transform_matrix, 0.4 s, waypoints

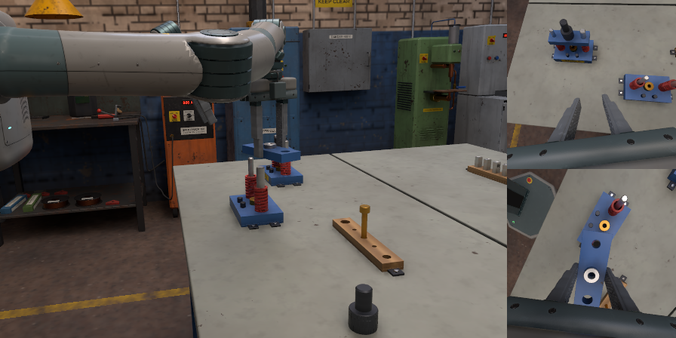R 658 20 192, 0 -1 -100, 93 36 -1, 54. L 554 342 234, 41 8 -91, 21 -98 1, 46. Base. Camera 406 -967 398, 20 95 -24, 98 -22 -3
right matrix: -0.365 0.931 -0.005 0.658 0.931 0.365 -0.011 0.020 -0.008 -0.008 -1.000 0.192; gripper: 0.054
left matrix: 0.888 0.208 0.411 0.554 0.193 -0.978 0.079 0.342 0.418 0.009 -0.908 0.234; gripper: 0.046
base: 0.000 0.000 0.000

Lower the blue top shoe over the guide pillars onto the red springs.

right matrix: -0.053 0.999 0.002 0.648 0.999 0.053 -0.005 0.122 -0.005 0.001 -1.000 0.192; gripper: 0.043
left matrix: 0.887 0.207 0.413 0.554 0.191 -0.978 0.080 0.343 0.420 0.008 -0.907 0.233
